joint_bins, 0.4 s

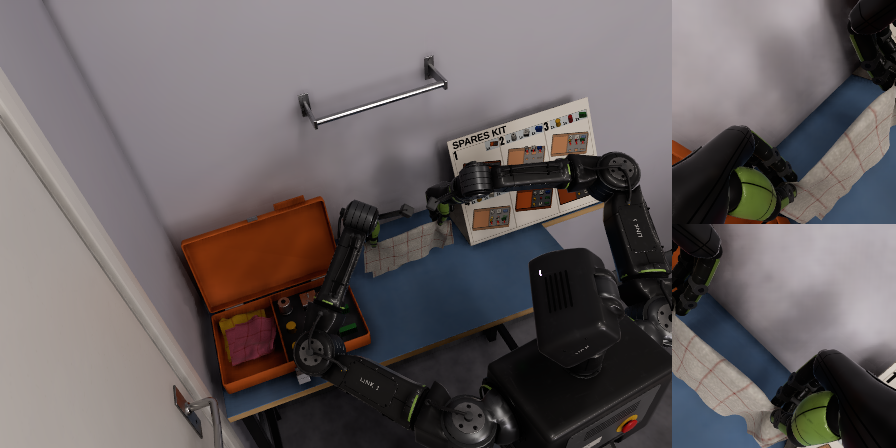R joints 118 25 -95 93 80 -77 68, 539 -41 164, 3 3 -100, 100 7 3, 0, tips 15 40 124, 21 54 126, 4 52 125, -13 50 121, -28 49 109. L joints 92 35 -61 90 73 -87 31, 563 135 164, 0 -4 -100, -94 34 -2, 0, tips 15 -42 123, 22 -55 127, 4 -55 125, -12 -50 121, -28 -50 109. Torso joints 229. Base. Camera -305 486 1152, 69 -21 -69, -42 -89 -15

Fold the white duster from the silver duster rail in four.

125 128 127 128 127 129 129 0 128 128 128 128 128 128 128 128 128 128 128 128 128 128 128 126 127 127 127 127 128 127 0 128 128 128 128 128 128 128 128 128 128 128 128 128 128 128 128 128 128 128
